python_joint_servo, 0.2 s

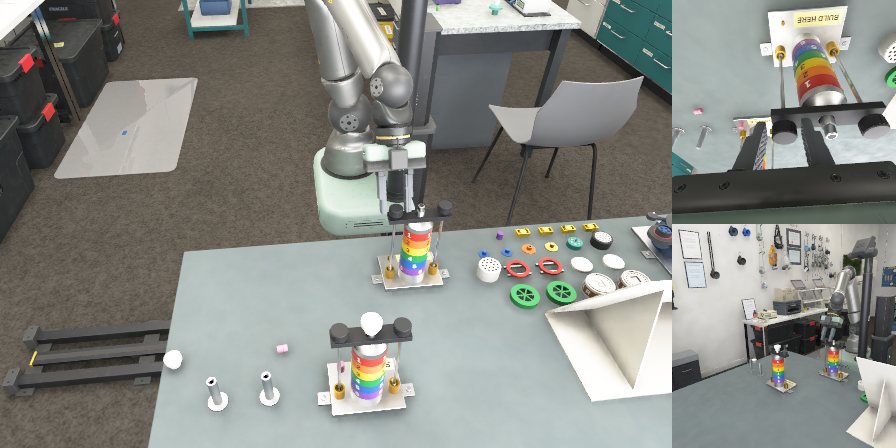R joints 9 14 113 125 -29 37 30, 6 438 203, -1 46 -89, -100 -3 0, 36. Torso joints 438. Camera 188 1133 789, -7 -74 -66, -100 10 0
arm.servo_j([0.159, 0.242, 1.969, 2.177, -0.511, 0.641, 0.515])
arm.gripper.move(0.036)
torso.move(0.438)

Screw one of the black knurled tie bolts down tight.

arm.servo_j([-0.063, 0.230, 1.734, 2.080, -0.372, 0.778, 0.324])
